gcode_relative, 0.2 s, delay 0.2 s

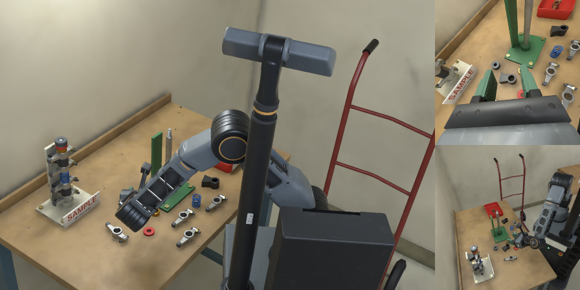R 211 443 135, 89 2 -45, 2 -100 -1, 46. Base. Camera -984 293 1202, 81 -4 -59, 2 -100 8

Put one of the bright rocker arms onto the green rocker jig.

G91 G1 X-12.2 Y23.3 Z-22.9 A-0.2 B-0.4 C12.0 S45.7
